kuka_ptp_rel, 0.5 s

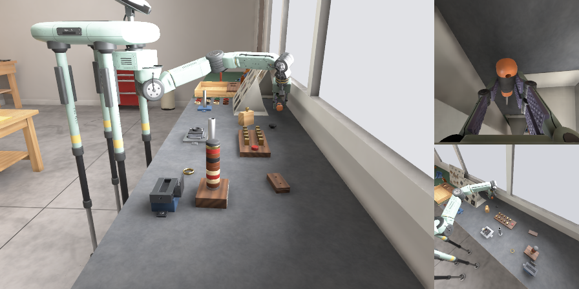R joints -42 109 98 67 -86 -102 -115, 838 205 80, -3 47 -88, -100 -7 0, 33. Torso joints 601. Base. Camera 877 -1285 417, -22 91 -36, 97 24 0

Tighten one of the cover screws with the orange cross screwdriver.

PTP_REL {A1 -11.47, A2 7.82, A3 -14.13, A4 24.36, A5 -4.79, A6 -0.06, A7 9.05}
GRIP(29.2)
SET_torso({t1 -0.8})
